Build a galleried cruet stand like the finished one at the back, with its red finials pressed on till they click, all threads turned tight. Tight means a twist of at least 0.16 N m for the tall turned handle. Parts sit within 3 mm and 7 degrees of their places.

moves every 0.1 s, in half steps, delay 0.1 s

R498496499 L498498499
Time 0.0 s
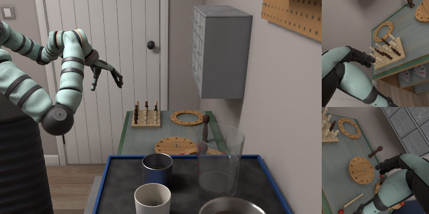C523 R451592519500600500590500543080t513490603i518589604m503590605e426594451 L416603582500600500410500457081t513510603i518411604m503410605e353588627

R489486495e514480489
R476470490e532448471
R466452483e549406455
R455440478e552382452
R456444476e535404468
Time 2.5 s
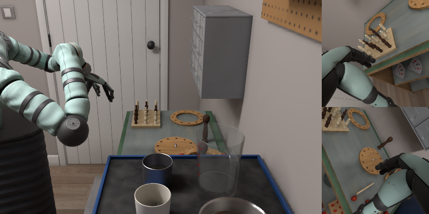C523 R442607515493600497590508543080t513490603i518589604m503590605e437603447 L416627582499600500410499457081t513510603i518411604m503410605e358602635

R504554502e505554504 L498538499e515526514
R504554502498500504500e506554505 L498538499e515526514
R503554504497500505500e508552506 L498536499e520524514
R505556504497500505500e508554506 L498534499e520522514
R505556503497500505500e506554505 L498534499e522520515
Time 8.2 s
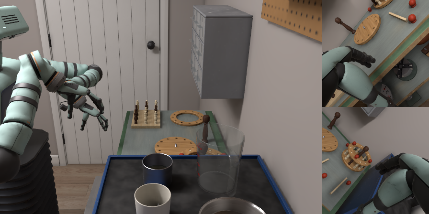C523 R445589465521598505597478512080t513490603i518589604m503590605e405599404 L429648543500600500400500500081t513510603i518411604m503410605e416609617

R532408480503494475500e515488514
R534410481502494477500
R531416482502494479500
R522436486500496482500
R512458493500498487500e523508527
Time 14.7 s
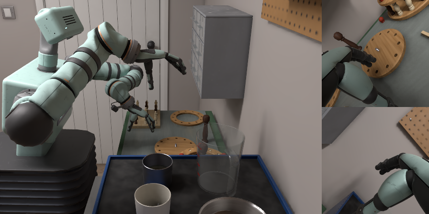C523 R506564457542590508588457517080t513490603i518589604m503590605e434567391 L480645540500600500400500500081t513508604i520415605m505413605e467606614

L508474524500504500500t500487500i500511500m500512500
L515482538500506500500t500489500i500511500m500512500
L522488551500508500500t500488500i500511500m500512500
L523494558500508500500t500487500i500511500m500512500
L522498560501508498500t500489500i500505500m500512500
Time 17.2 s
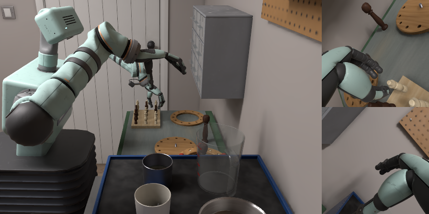C523 R506564457542590508588457517080t513490603i518589604m503590605e434567391 L494644598500600500404500528025t512479604i520442606m505442605e416579649

hold
L496496498
L496494498
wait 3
L498512499
L501528498
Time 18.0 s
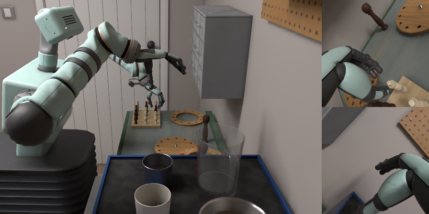C523 R506564457542590508588457517080t513490603i518589604m503590605e434567391 L494644597500600500404500528025t512479604i520442606m505442605e416580649

L501534498
L498536499
L497532501
L496524498
L496512498
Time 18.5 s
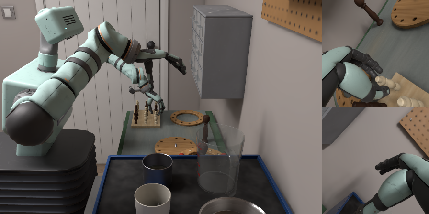C523 R506564457542590508588457517080t513490603i518589604m503590605e434567391 L494654597500600500404500528025t512479604i520442606m505442605e418588649

hold
hold
hold
Lt500495500i500506500m500505500
hold
Lt500495500i500506500m500505500
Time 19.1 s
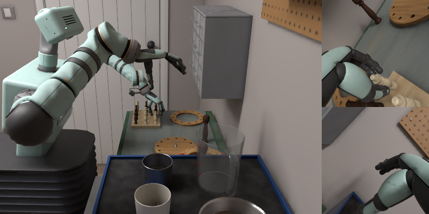C523 R506564457542590508588457517080t513490603i518589604m503590605e434567391 L494655597500600500404500528018t512476604i520446606m505445605e418588650

Lt500496500i500506500m500505500
Lt500496500m500505500
Lt500498500i500502500m500502500
Lt501496499i500502499m500501499
Lt501492497i499504498m500503498
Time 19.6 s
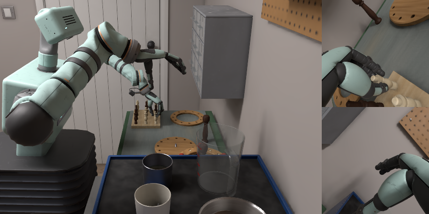C523 R506564457542590508588457517080t513490603i518589604m503590605e434567391 L494655597500600500404500528011t513473605i520450606m505449606e418588650

Lt501489496i499505497m500504497
Lt501491497i499505498
L498484499t501490497i499506498m500505498
L498460499
L510450480
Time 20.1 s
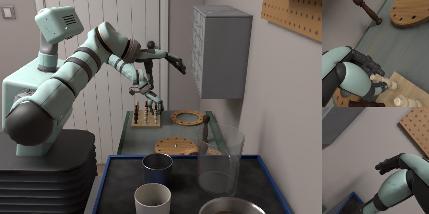C523 R506564457542590508588457517080t513490603i518589604m503590605e434567391 L494651597500600500404500528009t513472604i520451605m506450605e417585649

L526454450500498500500
L540468426500496500500
L549484413
L552492407501498498500
L552494407499496497500
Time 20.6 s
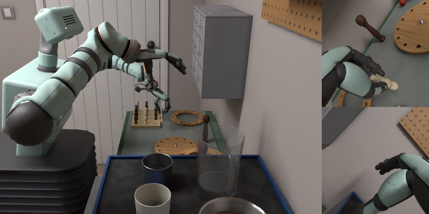C523 R506564457542590508589457517080t513490603i518589604m503590605e434567391 L505645577499600500403499526009t513472604i520451605m506450605e437602642

L549494408499496497500
L549494408500496500500
L549494408500496500500
L552496407499496497500
L551496409499496497500
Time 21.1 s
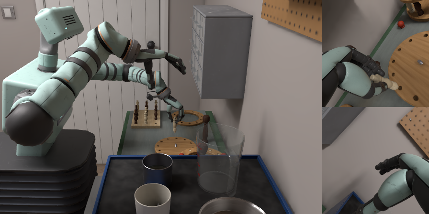C523 R506564457542590508589457517080t513490603i518589604m503590605e434567391 L519644551500600500402500522009t513472604i520451605m506450605e461611621

L550496411
L549498413499496497500
L546504418
L534516439498496499500
L516530472
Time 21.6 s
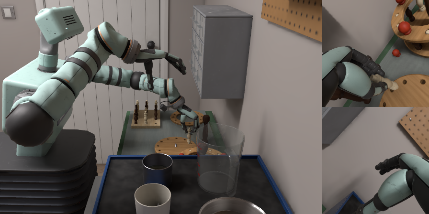C523 R506564457542590508589457517080t513490603i518589604m503590605e434567391 L532646528500600500402499519009t513472604i520451605m506450605e473613598

L504528495
L498514504
hold
hold
hold
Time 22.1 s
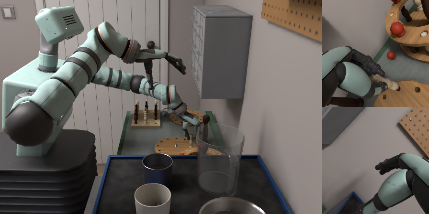C523 R506564457542590508588457517080t513490603i518589604m503590605e433567391 L532650527500600500402500519009t513472604i520451605m506450605e473615597

hold
hold
L498496504
L498496504
L498498504
hold
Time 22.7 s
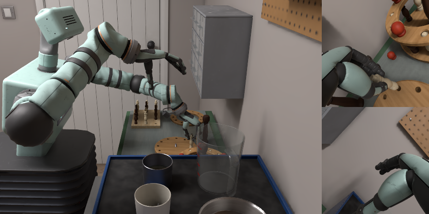C523 R506564457542590508588457517080t513490603i518589604m503590605e433567391 L533650527500600500402500519009t513472604i520451605m506450605e473615597

hold
hold
L496500503
L495504502
L495508502
L497508501
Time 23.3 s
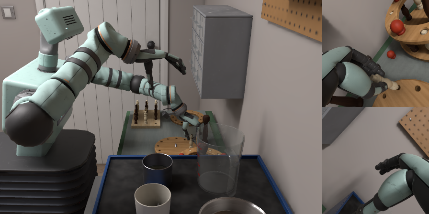C523 R506564457542590508588457517080t513490603i518589604m503590605e433567391 L532651527500600500402500519009t513472604i520451605m506450605e472616597

L499508502
L497506501t500493498i499504499m499504499
L497504501t500498500i500501500m500501500
L497502501t500501500i500499500m500499500
Lt500501500i500499500
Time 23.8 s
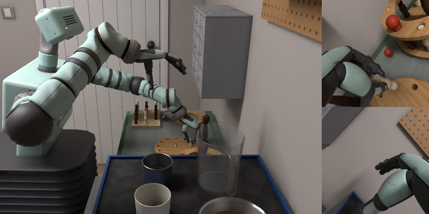C523 R506564457542590508588457517080t513490603i518589604m503590605e433567391 L532654527500600500402500519010t513473604i520451605m505450605e472617597

Lt500502500i500498500m500498500
Lt500502500i500497500m500497500
Lt500505500i500493500m500494500
hold
Lm500496500
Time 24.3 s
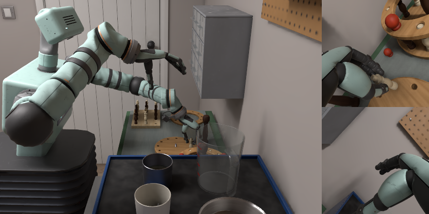C523 R506564457542590508588457517080t513490603i518589604m503590605e433567391 L532654527500600500402500519019t512476604i520445605m506445605e472617597

hold
L499490502t500501500
L497468501
L490450511
L472448535500502500500
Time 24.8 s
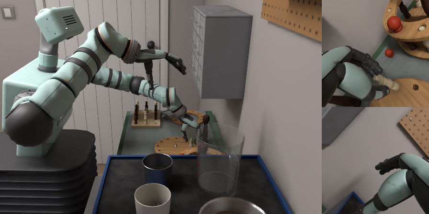C523 R506564457542590508588457517080t513490603i518589604m503590605e433567391 L532650527500600500402500519024t512479604i520442605m506442605e473615598

L454458558
L443476577500504500500
L437494585
L434500586501504503500
L434502586501504503500
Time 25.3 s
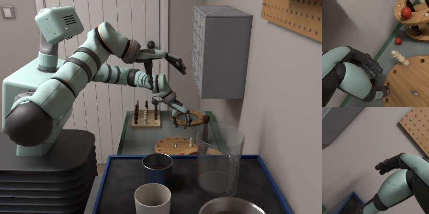C523 R506564457542590508588457517080t513490603i518589604m503590605e433567391 L519643546501600500402501521024t512479604i520442605m506442605e462611620

L434502586
L434502586502504501500
L434502586
L434500586499504502500
L436500587
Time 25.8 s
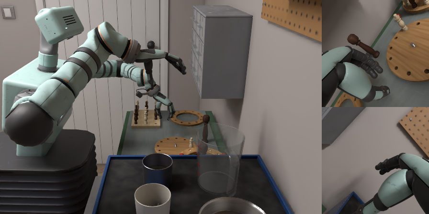C523 R506564457542590509588457517080t513490603i518589604m503590605e433567391 L502644569501600500403501525024t512479604i520442605m506442605e438603642

L436502587501502503500
L434502586502504501500
L437506580
L448524566500502500500
L461540548499502502500
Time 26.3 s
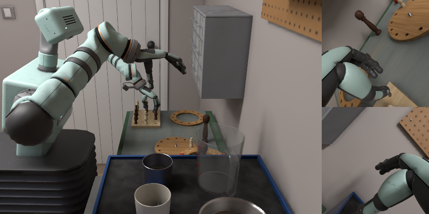C523 R505564457543590508588457517080t513490603i518589604m503590605e434567391 L485646593501600500404501528024t512479604i520442605m506442605e413573648

L479542525
L494534508
L497518501
hold
hold
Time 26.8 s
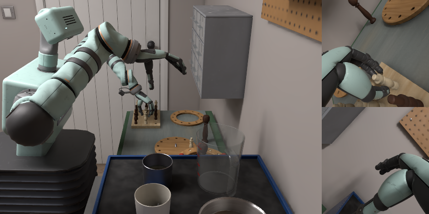C523 R506564457542590508589457517080t513490603i518589604m503590605e434567391 L482655598500600500404500528024t512479604i520442605m506442605e412574648

hold
hold
hold
L498498499
L499498497
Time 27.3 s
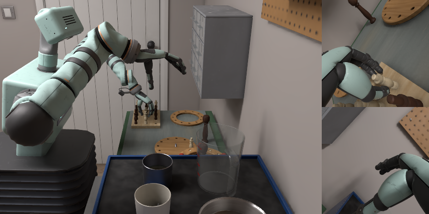C523 R506564457542590508588457517080t513490603i518589604m503590605e434567391 L482655597500600500404500528024t512479604i520442605m506442605e412575648

hold
hold
Lt500499500i500502500m500501500
Lt500495500i500506500m500505500
hold
Li500506500m500505500
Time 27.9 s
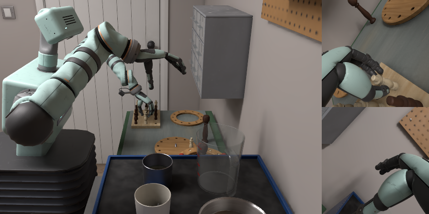C523 R506564457542590508588457517080t513490603i518589604m503590605e434567391 L482655597500600500404500528017t512476604i520447606m506445605e412575648

Lt500496500i500505500m500505500
Lt500496500m500505500
hold
Lt501498499i499502499m500501499
Lt501494498i499504498m500502498
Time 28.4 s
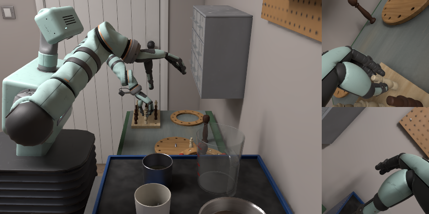C523 R506564457542590508588457517080t513490603i518589604m503590605e434567391 L482655597500600500404500528011t512473605i520450606m506450606e412575648

Lt501490497i499506498m499504498
L497496501t501490497
L498480499t501490497
L499458497t501490497i498506498m500504498
L510450476
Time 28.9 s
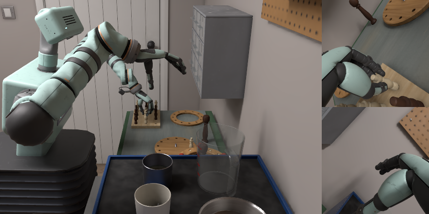C523 R506564457542590508588457517080t513490603i518589604m503590605e434567391 L482651597500600500404500528009t512472604i521451605m505450605e412571647

L525454448
L541470429500498500500e559622515
L548488419500496500500
L551494414
L550494411501498498500
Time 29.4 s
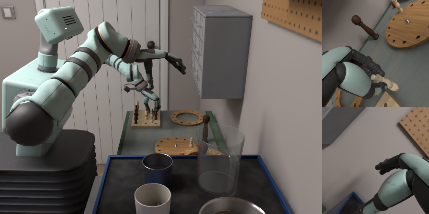C523 R506564457542590508589457517080t513490603i518589604m503590605e434568391 L493645578499600500404500526009t512472604i520451605m505451605e429598646

L548494410501496498500
L548494410501496498500
L550496411501496498500
L551496414
L551496414498498499500
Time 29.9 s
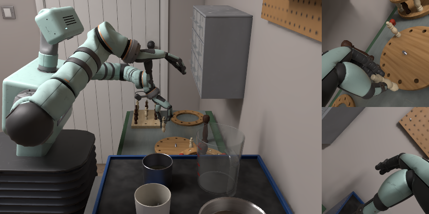C523 R506564457542590508589457517080t513490603i518589604m503590605e434567391 L507644552500600501403500523009t512472604i520451605m505451605e456611626

L549496413498496499500
L549496413
L550496415499496497500
L548500419499496497500
L545508426498496499500
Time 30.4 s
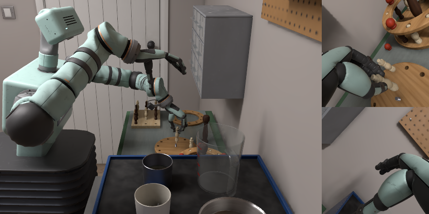C523 R506564457542590508589457517080t513490603i518589604m503590605e434567391 L521644528500600501402500520009t512472604i520451605m505451605e472613601

L531520450
L513532482
L502526501
hold
hold
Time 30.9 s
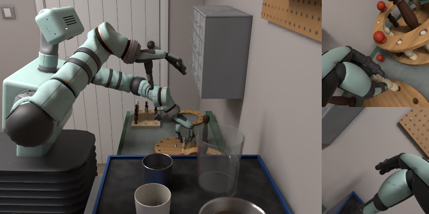C523 R506564457542590508588457517080t513490603i518589604m503590605e434567391 L525650521500600500402500519009t512472604i520451605m505451605e473616594

hold
hold
hold
hold
L498498504
hold
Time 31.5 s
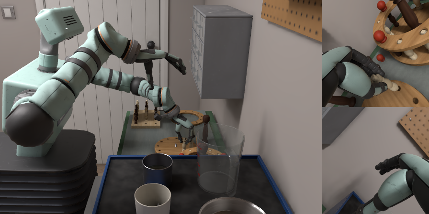C523 R506564457542590508588457517080t513490603i518589604m503590605e434567391 L525650521500600500402500519009t512472604i520451605m505451605e473617594

hold
L496496503
L497500501
L498504499
L498506499
L499508502
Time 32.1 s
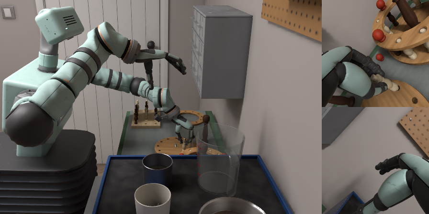C523 R506564457542590508588457517080t513490603i518589604m503590605e434567391 L525651521500600500402500519009t512472604i520451605m505451605e473617594

L498508504
L497508501t500491497i499506498m500503499
L497506501t500496499i500503499m500501500
L497502501t500501500i500499500m500499500
L499500502
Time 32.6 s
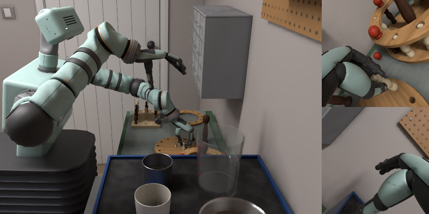C523 R506564457542590508588457517080t513490603i518589604m503590605e434567391 L525654521500600500402500519010t512473604i520451606m505450605e473619594

Lt501502500i499498500m500498500
Lt500502500i500498500m500498500
Lt500504500i500496500m500496500
Lt500505500i500493500m500494500
hold
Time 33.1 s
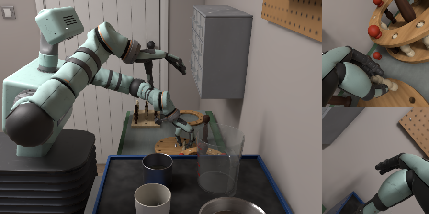C523 R506564457542590508588457517080t513490603i518589604m503590605e434567391 L525654521500600500402500519019t512477604i520446606m505446605e472619594

hold
L496474503
L493454510m500499500
L484456537
L474468567500502500500
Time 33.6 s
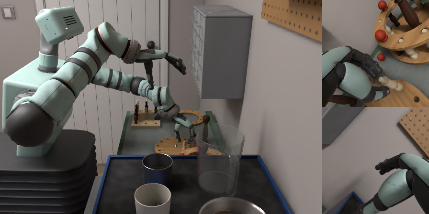C523 R506564457542590509588457517080t513490603i518589604m503590605e434567391 L524647524500600500402500519025t512479604i520442606m505442605e473616598

L467482586
L464492593500502500500
L463498595502504501500
L463498595502504501500
L463498595
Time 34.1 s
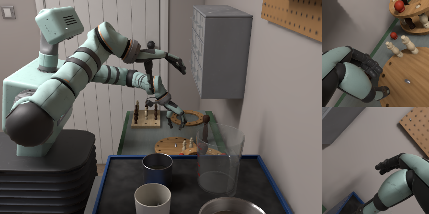C523 R506564457542590509588457517080t513490603i518589604m503590605e434567391 L515645549501600500402501522025t512479604i520442606m505442605e460613621

L463500595499502502500
L464500596500504500500
L464500596502504501500
L464498593
L464498593500502500500
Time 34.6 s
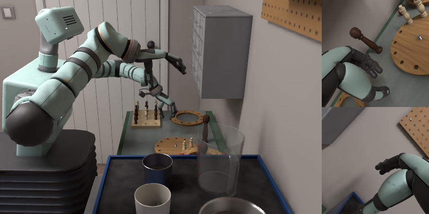C523 R506564457542590508588457517080t513490603i518589604m503590605e434567391 L506646575500600500403500525025t512479604i520442606m505442605e439605641

L464498593500504500500
L464498592
L464498592501502503500
L465502590
L469514578500502500500
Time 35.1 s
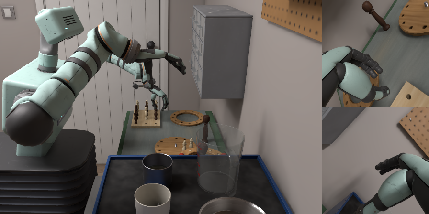C523 R506564457542590508588457517080t513490603i518589604m503590605e434567391 L497646601500600500404500527025t512479604i520442606m505442605e416583649

L476528564
L485536535500502500500
L495536511
L497520501
hold
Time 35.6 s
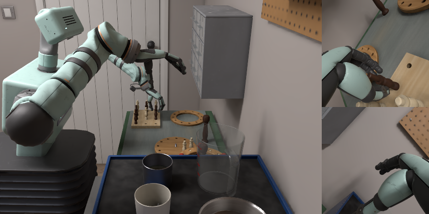C523 R506564457542590508589457517080t513490603i518589604m503590605e434568391 L494655610500600500404500529025t512479604i520442606m505442605e413580649

hold
hold
hold
hold
L499498497
hold
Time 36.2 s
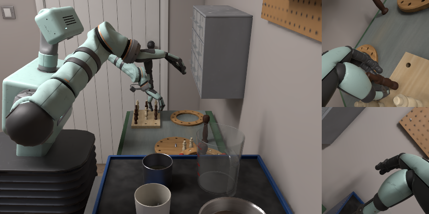C523 R506564457542590508588457517080t513490603i518589604m503590605e434567391 L494655610500600500404500529025t512479604i520442606m505442605e413580649

hold
hold
Lt501495500i500506500m500505500
Lt501491500m500510500
Lt501496500m500505500
Lt500497500i500506500m500505500
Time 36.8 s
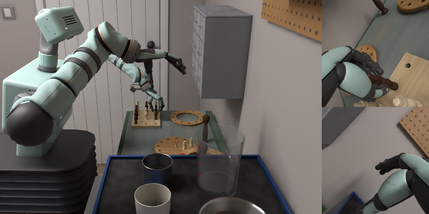C523 R506564457542590508588457517080t513490603i518589604m503590605e434567391 L494655610500600500404500529013t513474604i520447606m505449605e413580649

Lt500499500m500503500
Lt500497499i500502499m500502499
Lt501492498i500503498m500503498
Lt501491497m500503498
L498484499t501491498i499504499m500504499
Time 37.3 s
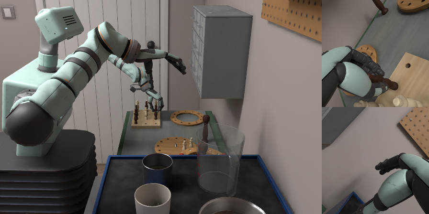C523 R506564457542590508588457517080t513490603i518589604m503590605e434567391 L494655610500600500404500529010t513472604i520450605m505450605e413580649

L498464499t500492498
L506452483i499504499
L521452457500498500500t500492498i499505499m499506498
L536464435500496500500t500491497i499505498
L547482423
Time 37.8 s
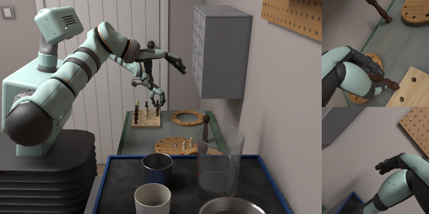C523 R505564457543590508588457517080t513490603i518589604m503590605e434567391 L498645601500600500404500527009t513472604i520451605m505451605e417584649

L550492415501498498500m500505498
L551496414501496498500
L548494414
L546494414500496500500
L548494414
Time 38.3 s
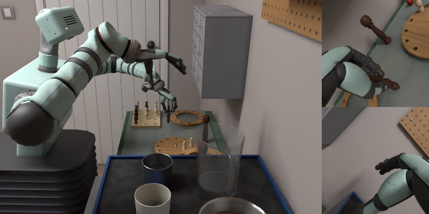C523 R506564457542590508588457517080t513490603i518589604m503590605e434567391 L512644577499600500403499524009t513472604i519451605m505451605e441606639

L550496415499496497500
L547496416
L547496416501498498500
L547494416500496500500
L549494417498496499500
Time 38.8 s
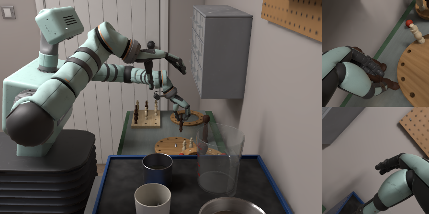C523 R506564457542590508589457517080t513490603i518589604m503590605e434567391 L526644553499600501402499521009t513472604i519451605m505451605e462612619

L548500419499496497500
L543508425
L531518446498498499500
L513530477
L503526499
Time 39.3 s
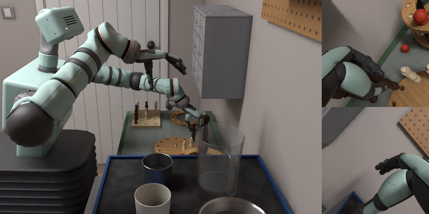C523 R506564457542590508589457517080t513490603i518589604m503590605e434567391 L536648536499600501402499519009t513472604i519451605m505451605e471614602

L498512504
hold
hold
Li500503499m500505497
hold
